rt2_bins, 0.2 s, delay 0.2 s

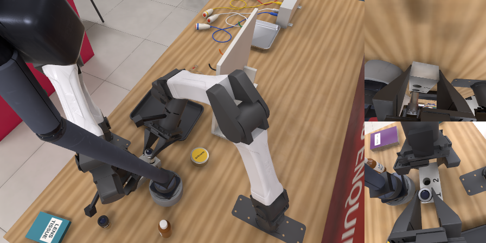R 50 85 87, -63 11 -77, 17 99 0, 28. L -43 117 23, 41 -9 -91, 22 98 0, 60. Camera -232 -220 784, 50 31 -81, 48 -88 -4

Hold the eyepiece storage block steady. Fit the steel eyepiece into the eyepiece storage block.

0 116 130 128 128 121 128 193 128 128 128 128 128 128 86
